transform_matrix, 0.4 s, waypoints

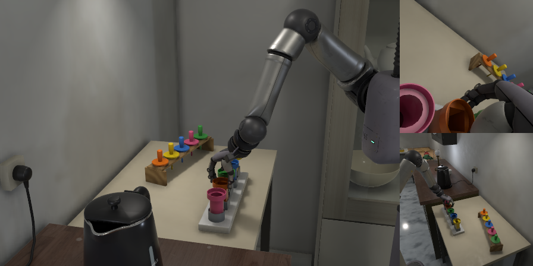R 493 -101 100, 1 0 -100, 61 -79 0, 48, tips 12 8 104, 20 68 105, 5 68 105, -8 35 47. Base. Camera 651 1008 658, -8 -94 -34, -100 10 -2
matrix: 0.794 0.607 0.011 0.493 0.607 -0.794 0.005 -0.101 0.011 0.003 -1.000 0.100; gripper: 0.048; thumb: 0.012 0.008 0.104; index: 0.020 0.068 0.105; middle: 0.005 0.068 0.105; ring: -0.008 0.035 0.047
base: 0.000 0.000 0.000

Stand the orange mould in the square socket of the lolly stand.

matrix: 0.792 0.611 0.011 0.504 0.611 -0.792 0.005 -0.117 0.012 0.002 -1.000 0.125; gripper: 0.045; thumb: 0.013 0.008 0.104; index: 0.020 0.065 0.105; middle: 0.005 0.065 0.105; ring: -0.008 0.033 0.055
